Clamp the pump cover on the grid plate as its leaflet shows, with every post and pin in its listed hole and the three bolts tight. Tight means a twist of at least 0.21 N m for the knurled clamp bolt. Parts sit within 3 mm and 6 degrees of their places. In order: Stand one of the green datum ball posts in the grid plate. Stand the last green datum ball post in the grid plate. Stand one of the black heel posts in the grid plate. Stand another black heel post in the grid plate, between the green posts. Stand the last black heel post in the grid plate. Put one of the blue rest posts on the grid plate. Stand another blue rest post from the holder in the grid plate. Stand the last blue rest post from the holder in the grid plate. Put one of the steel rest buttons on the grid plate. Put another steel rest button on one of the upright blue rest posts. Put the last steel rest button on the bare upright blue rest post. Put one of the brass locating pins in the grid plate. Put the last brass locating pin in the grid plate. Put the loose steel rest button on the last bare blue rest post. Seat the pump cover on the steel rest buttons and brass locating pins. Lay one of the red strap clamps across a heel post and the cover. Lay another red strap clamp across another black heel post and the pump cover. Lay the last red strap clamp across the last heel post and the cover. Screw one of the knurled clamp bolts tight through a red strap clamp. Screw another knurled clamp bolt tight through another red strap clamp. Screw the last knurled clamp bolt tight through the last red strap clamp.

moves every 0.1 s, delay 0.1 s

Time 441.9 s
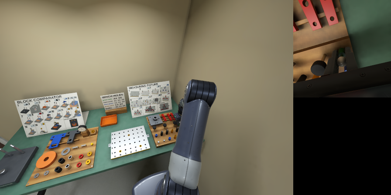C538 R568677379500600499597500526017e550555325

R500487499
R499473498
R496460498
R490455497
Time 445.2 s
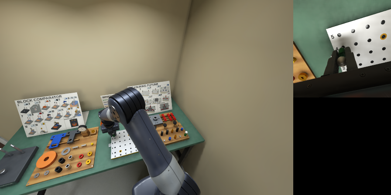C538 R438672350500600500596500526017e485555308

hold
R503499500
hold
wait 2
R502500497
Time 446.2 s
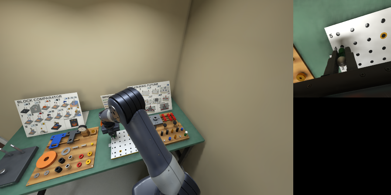C538 R439673349500600500596500526017e485555308

R501506500
R502506499
R501505499
R501504499
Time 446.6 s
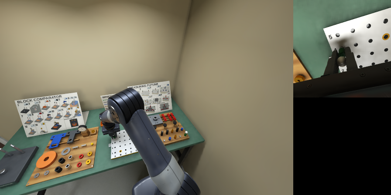C538 R439676349500600500596500526017e484556309

R501505500
R501505500
R501505500
hold
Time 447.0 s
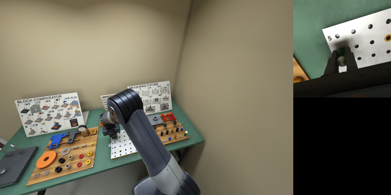C538 R439678349500600500596500526017e483557310

hold
hold
R501500499500500500510
R501500499500500500507
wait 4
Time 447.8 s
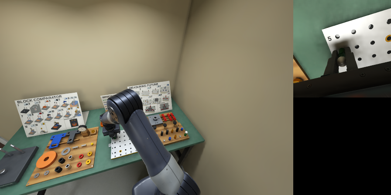C538 R439679349500600500596500526020e482558310

R501492500
R501481500
R504468500
R509458500
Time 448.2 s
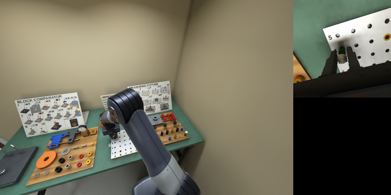C538 R439675349500600500596500526024e484556309

R522461500
R538472501
R550485502
R554494502
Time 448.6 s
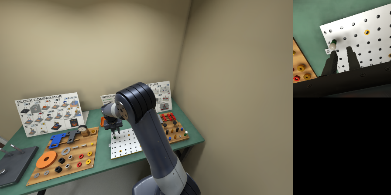C538 R448660350500600500596500526024e494547303

R555499501
R556500501
R556500502500500499503
R555500502
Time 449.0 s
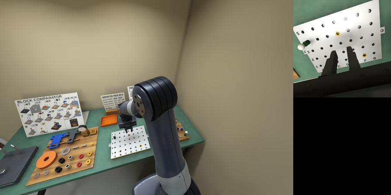C538 R472659351499600500596501526024e507541301

R555500502
R554499502
R555500502
R556500502
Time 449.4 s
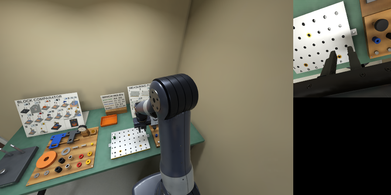C538 R495659352499600500596501526027e517538298

R556500502
R556499502
R555500502
R555500502500501499500
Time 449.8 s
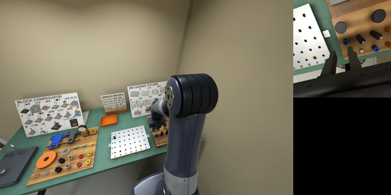C538 R519659353499600500596501526027e526536297

R556500502
R556500503
R555500503
R556500502499500499500
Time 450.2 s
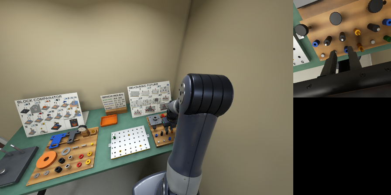C538 R542659354499600500597501525027e534537298

R555501502
R553503502
R545505502
R531509502
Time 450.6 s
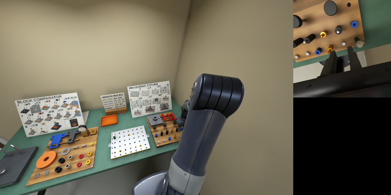C538 R566659354499600499597501525027e544539301

R518510502
hold
hold
R500499500
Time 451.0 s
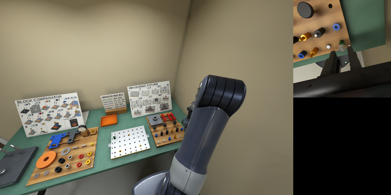C538 R575663355499600499597501525027e549541304

hold
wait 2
R499500499
hold
R499500500
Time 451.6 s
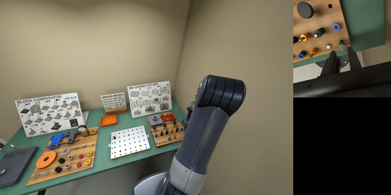C538 R575663355500600499597501525027e549541304

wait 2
R500508500
R500516500
R500522500
R500524500
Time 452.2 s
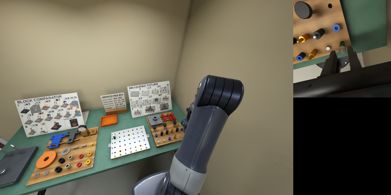C538 R574666355500600499597501525027e550543307

R500521499
R500515499
R500509499
R500504500
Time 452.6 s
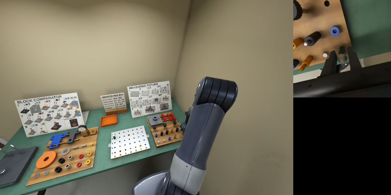C538 R574675355500600499597501525027e553547312

R500501500
hold
R500499499500500500473
hold
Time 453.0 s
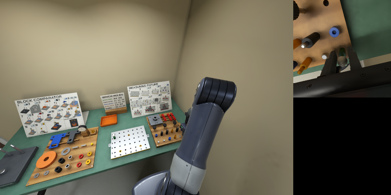C538 R574676355500600499597501525027e553547313

hold
hold
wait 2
R500488500
R499476500
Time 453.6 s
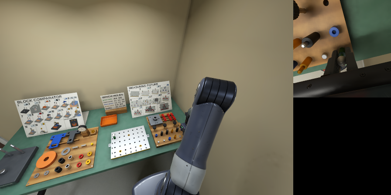C538 R575676355500600499597501525017e553547313

R494465500
R487459501
R473465504
R460476508
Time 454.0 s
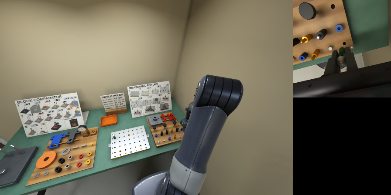C538 R572662356500600499597500525017e547541304

R452487510
R449494510
R448498509
R448500509
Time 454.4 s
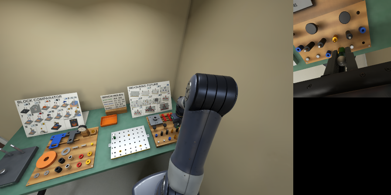C538 R553655360500600499597500525017e538538301

R449501510
R449502510
R448502510
R448501510
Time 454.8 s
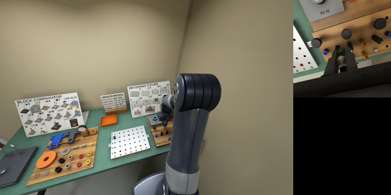C538 R530656364500600499597500525017e530538303

R449501510
R449503510
R450508510
R451514509
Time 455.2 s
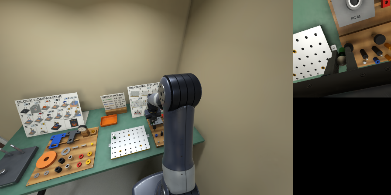C538 R508656368501600499597500525017e521541307

R460523507
R470530506
R484531504
R495525501
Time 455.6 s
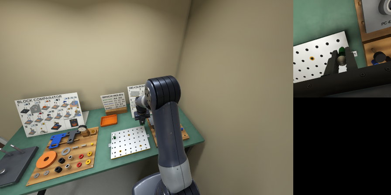C538 R490666371501600499597500525017e511547316

R501514499
hold
hold
hold
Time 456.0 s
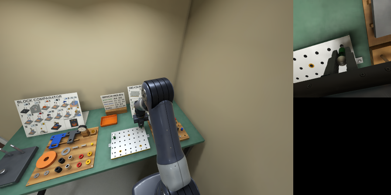C538 R489673371500600499597500525017e509551319

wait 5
R500500500
R499501501
R499501501
R500501500
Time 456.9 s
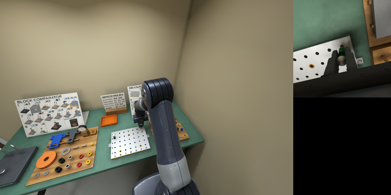C538 R488673372500600499597500525017e509551320

R501502499
R501503499
R501504500
R501504500
